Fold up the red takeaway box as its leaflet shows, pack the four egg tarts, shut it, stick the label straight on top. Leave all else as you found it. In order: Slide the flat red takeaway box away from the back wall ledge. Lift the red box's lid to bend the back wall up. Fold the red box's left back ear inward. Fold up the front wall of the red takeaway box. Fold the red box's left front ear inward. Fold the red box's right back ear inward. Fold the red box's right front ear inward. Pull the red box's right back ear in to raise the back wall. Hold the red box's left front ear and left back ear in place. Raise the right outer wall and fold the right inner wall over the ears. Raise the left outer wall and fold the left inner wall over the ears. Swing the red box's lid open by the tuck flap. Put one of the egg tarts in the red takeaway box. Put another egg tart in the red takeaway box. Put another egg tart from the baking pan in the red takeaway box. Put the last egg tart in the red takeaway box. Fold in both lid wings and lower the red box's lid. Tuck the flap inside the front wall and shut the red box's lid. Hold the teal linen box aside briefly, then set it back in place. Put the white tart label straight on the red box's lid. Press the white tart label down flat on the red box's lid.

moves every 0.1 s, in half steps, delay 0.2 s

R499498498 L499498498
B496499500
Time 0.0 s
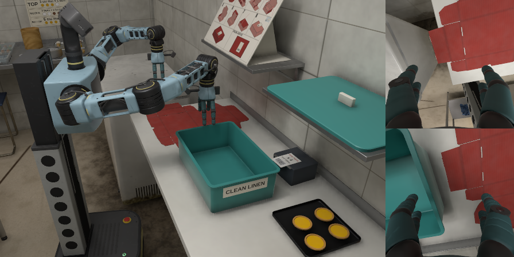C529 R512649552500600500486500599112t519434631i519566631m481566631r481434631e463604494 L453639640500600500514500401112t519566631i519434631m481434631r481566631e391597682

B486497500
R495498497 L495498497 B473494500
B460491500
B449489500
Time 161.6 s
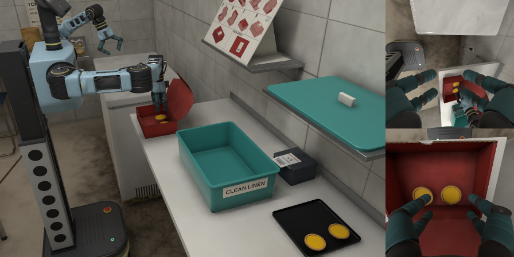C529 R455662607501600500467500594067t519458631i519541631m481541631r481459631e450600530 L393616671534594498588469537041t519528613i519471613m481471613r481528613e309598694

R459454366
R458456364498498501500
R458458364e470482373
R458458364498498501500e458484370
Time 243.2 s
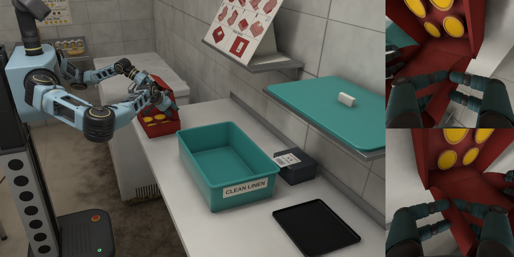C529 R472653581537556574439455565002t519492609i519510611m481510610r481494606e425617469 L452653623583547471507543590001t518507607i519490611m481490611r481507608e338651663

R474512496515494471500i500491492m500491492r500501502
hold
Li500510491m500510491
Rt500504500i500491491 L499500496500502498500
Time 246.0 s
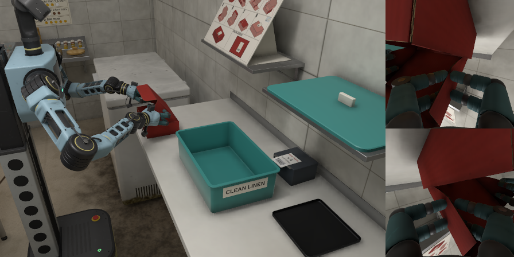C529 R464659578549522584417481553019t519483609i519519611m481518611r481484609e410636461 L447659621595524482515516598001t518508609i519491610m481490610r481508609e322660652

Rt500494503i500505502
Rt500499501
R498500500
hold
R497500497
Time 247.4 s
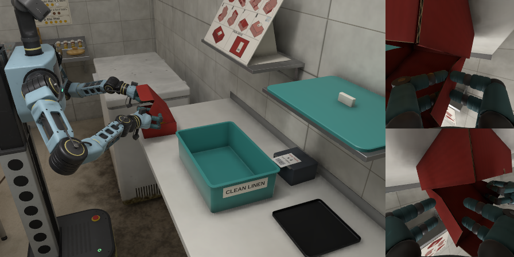C529 R454660572549522584417482553042t519471613i519529613m481529613r481472613e402635454 L447659621595524481515516598000t518507609i519491610m481491610r481507609e322660653

R496478433496498499500
R499468444484490496500
R499460461471484493500
R499454469463482493500
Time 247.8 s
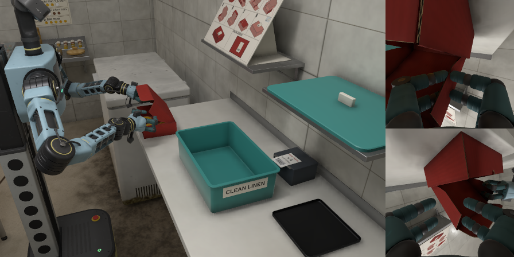C529 R452658562548524585416483552042t519471613i519529613m481529613r481472613e397627447 L447659621595524481515516598000t518507609i519491610m481491610r481507609e322660653

R501452469459482492500
R500452467457484491500
R495452470457482491500
R491452477454478493500
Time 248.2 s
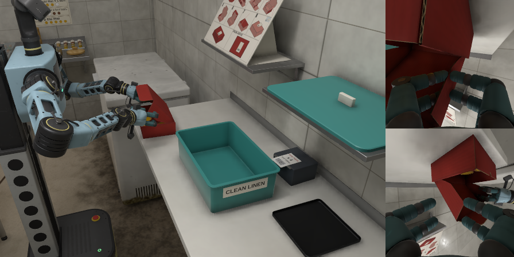C529 R452651558542539582411498546042t519471613i519529613m481529613r481472613e401609444 L447659621595524482515516598000t518507609i519491610m481491610r481507609e322660653

R488446489445470490500
R486440507436464490500
R486440538429460488500
R488442565425460487500
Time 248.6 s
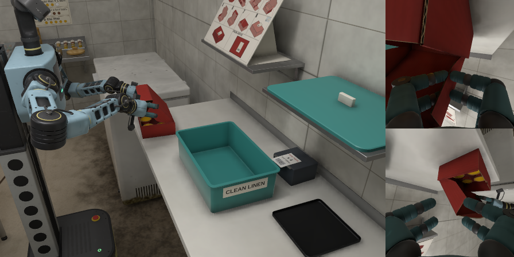C529 R452644555535559573407514533042t519471613i519529613m481529613r481472613e402606445 L447659621595524482515516598000t518507609i519491609m481491610r481507609e322660653

R490446588423460485500
R492450599422462483500
R492456607424464483500
R489466611430468485500
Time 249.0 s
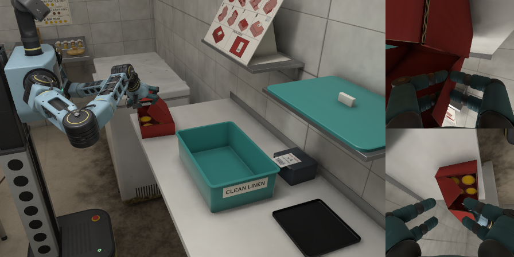C529 R451637565526582551404528503042t519471613i519529613m481529613r481472613e424613465 L447659621595524482515516598000t518507609i519491609m481491610r481507609e322660652

R488486616440474485500
R487504618451478488500
R489520621459482490500
R488528613465484491500
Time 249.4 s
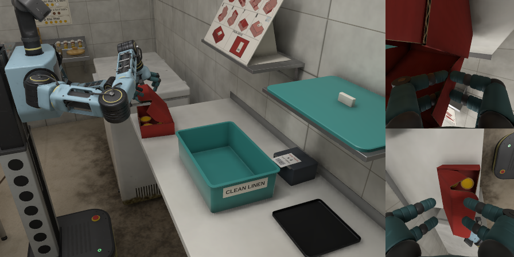C529 R449634582526594524408532477042t519471613i519529613m481529613r481472613e437607497 L447659622595524482515516598000t518507609i519491609m481491610r481507609e322660652

R492536582477490492500
R494540548
R498538518
R497530503
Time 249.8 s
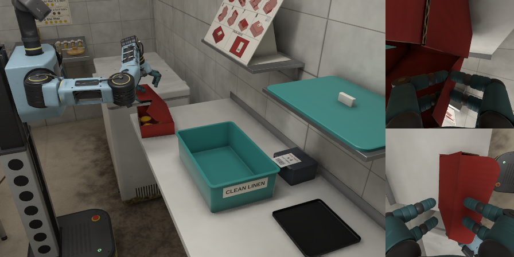C529 R448639596528595511411530466042t519471613i519529613m481529613r481472613e436605516 L447659622595524482515516598000t518508609i519491609m481491610r481507609e322660652

R498520500
hold
hold
hold
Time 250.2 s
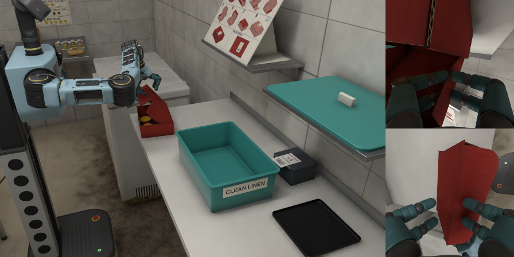C529 R448642597529595511411531466041t519471613i519528612m481529613r481472613e436606516 L447660622595524482515516598000t518508609i519491609m481491609r481507609e322660652

R500502500
R496496499502504500500i500502502
R490492500502510500500
R484492498502518499500
R480496497500522498500i500502501
R484502496500518498500
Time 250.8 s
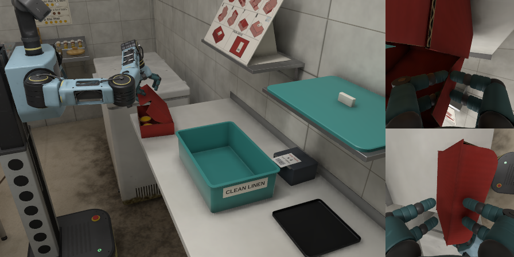C529 R447642597529595510410530468042t519471613i519529613m481529613r481472613e436606517 L447659622595524481515516598000t518508609i519491609m481491609r481507609e322660652

R490506498
hold
hold
hold
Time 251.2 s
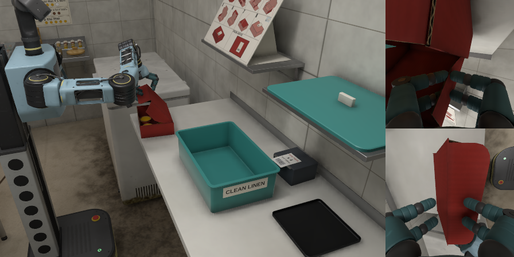C529 R445642597530595508408531476042t519471613i519529613m481529613r481472613e436606518 L447659622595524481515516598000t518508609i519491609m481491609r481507609e322660653

hold
hold
Ri500501500
R497500497i500500499
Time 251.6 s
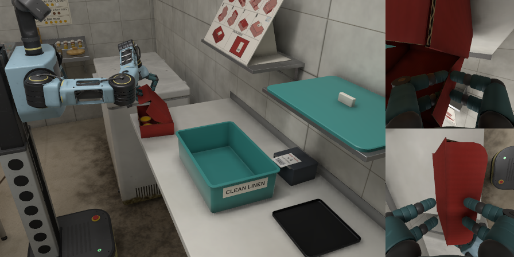C529 R445642597530595508408531477042t519471613i519529613m481529613r481472613e436606518 L447659622595524481515516598000t518508609i519491609m481491609r481507609e322660653

R497500495i500500499
hold
Ri500501500
R499500498i500501500
hold
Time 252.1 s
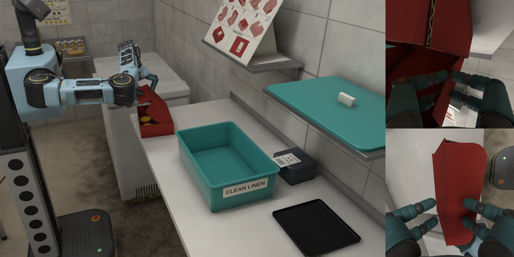C529 R445642597530595508408531477041t519471613i519528613m481529613r481472613e436607518 L447659622595524481515516598000t518508609i519491609m481491609r481507609e322660653

hold
Li500502498m500502498
L498498500t500500501i500501500m500499500
Lt500502500i500498500m500498500r500502500e500502494
Lt500505500i500496500m500496500r500505500
Lt500511499i500489499m500490499r500512500
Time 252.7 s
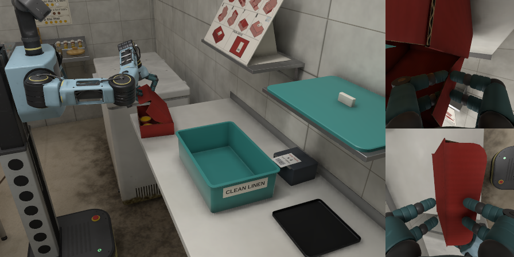C529 R445642597530595508408531477041t519471613i519528613m481529613r481472613e436607518 L447659622595524481515516598001t518508609i519491610m481490610r481507609e322660652

Lt500515499i500488499m500489499r500513500
Lt500514499
Lt500505500m500496500
Lt500499501
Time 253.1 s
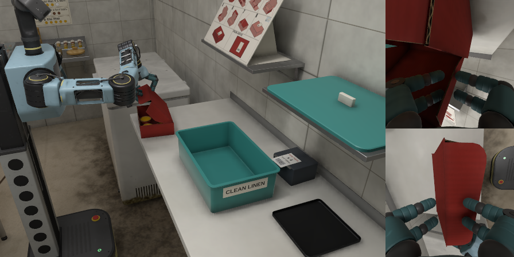C529 R445642597530595508408531477041t519471613i519528613m481529613r481472613e436606518 L447659622595524481515516598024t518521608i519481609m481481609r481519609e322660652

hold
Rm500501501 L498500500
Le499504496
L496502501
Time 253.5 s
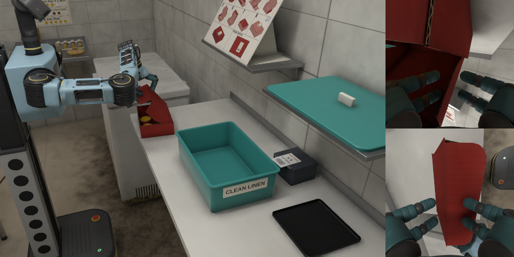C529 R445642597530595508408531477041t519471613i519528613m481529613r481472613e436606518 L447659622595524481515516597029t518522609i519478609m481478609r481522609e322660652

L494504500e493508486
L484504498e484510482
L472504495e472512472
L455506491e453512464
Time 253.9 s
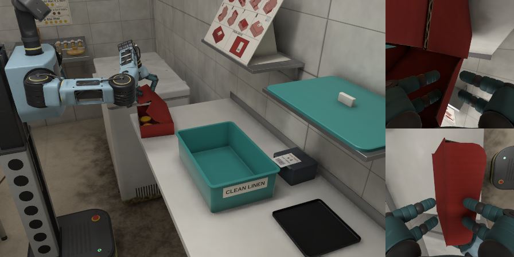C529 R445642597530595508408531477041t519471613i519528613m481529613r481472613e436606518 L446660622595524481515516597029t518522609i519478609m481478609r481522609e320661650

L439504489e437510454
L429504488e426504451
L426502492e420498455
L432500508e427488471
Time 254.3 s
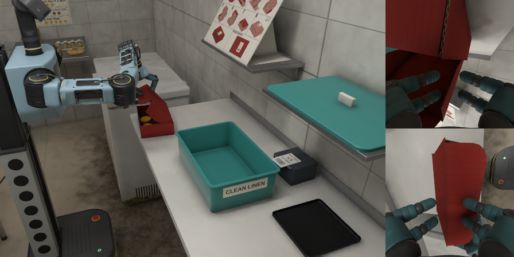C529 R445642597530595508408531477041t519471613i519528613m481529613r481472613e436607518 L439661621595524481515516597029t518522609i519478609m481478609r481522609e311663644

Rm500500499 L443496529e437478495
L458492551e453468521
L473490567e468460548
L484488564e480460555
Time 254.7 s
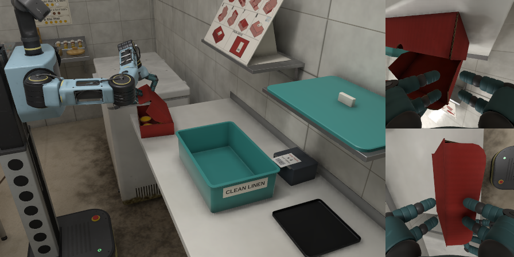C529 R445642596530595508408531477041t519471613i519528613m481529613r481472613e436607518 L429661623595524481515516597029t518522609i519478609m481478609r481522609e301660642

L490492547
L495494528
Ri500501501
hold
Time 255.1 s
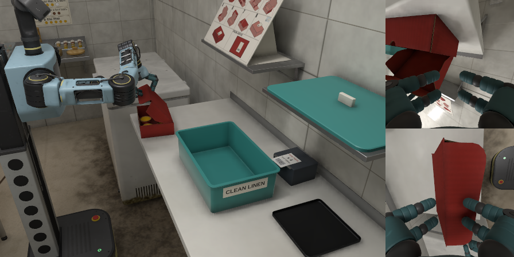C529 R445642597530595508408531477041t519471613i519528612m481528612r481472613e436606518 L426660632595524481515516597029t518522609i519478609m481478609r481522609e298654649

hold
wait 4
L501500496
hold
hold
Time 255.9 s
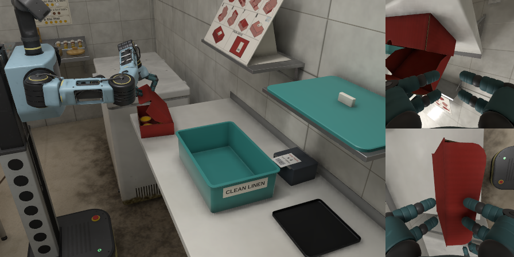C529 R445642597530595508408531477042t519471613i519529613m481528612r481472613e436606518 L426659633595524481515516597029t518522609i519478609m481478609r481522609e298654649

hold
L513492522512508503500
L530486545525518508500
L557478568540532514500
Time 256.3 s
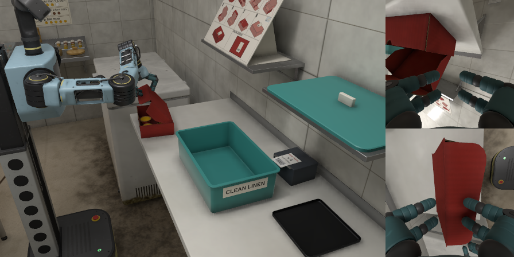C529 R445642597530595508408531477042t519471613i519529613m481528612r481472613e436606518 L427660633595524481515516597029t518522609i519478609m481478609r481522609e299654650

L578474583551540519500
L596474586561544521500
L609474577565546522500
L619476552566548523500
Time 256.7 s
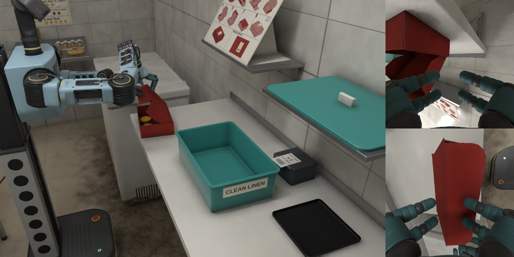C529 R445642597530595508408531477042t519471613i519529613m481528612r481472613e436606518 L436658642589535471532498595029t518522609i519478609m481478609r481522609e314639672

L627482521565550522500
L636496484562548524500
L644510451558546523500
L649520430559544521500
